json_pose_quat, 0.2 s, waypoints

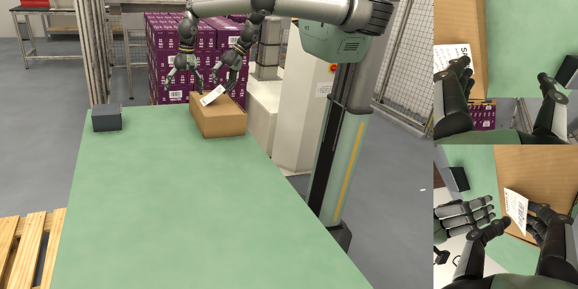R 514 -53 181, 57 3 -82, -82 -1 -57, 21, tips 0 0 139, 23 44 147, 0 39 146, -23 44 147. L 651 -48 162, 8 1 -100, 100 4 8, 119, tips 0 69 145, 23 -68 147, 0 -68 147, -23 -68 147. Base. Camera 838 1181 587, -23 -85 -48, -97 24 4
{"right": {"position": [0.514, -0.053, 0.181], "rotation": [0.222, -0.683, 0.666, -0.203], "gripper": 0.021, "thumb": [0.000, 0.000, 0.139], "index": [0.023, 0.044, 0.147], "middle": [0.000, 0.039, 0.146], "ring": [-0.023, 0.044, 0.147]}, "left": {"position": [0.651, -0.048, 0.162], "rotation": [0.024, 0.693, 0.720, 0.031], "gripper": 0.119, "thumb": [0.000, 0.069, 0.145], "index": [0.023, -0.068, 0.147], "middle": [0.000, -0.068, 0.147], "ring": [-0.023, -0.068, 0.147]}, "base": [0.000, 0.000, 0.000]}

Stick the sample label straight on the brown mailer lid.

{"right": {"position": [0.514, -0.052, 0.181], "rotation": [0.227, -0.681, 0.665, -0.206], "gripper": 0.028, "thumb": [0.000, 0.000, 0.140], "middle": [0.000, 0.048, 0.146]}, "left": {"rotation": [0.027, 0.693, 0.719, 0.035], "index": [0.023, -0.067, 0.147], "ring": [-0.023, -0.068, 0.146]}}
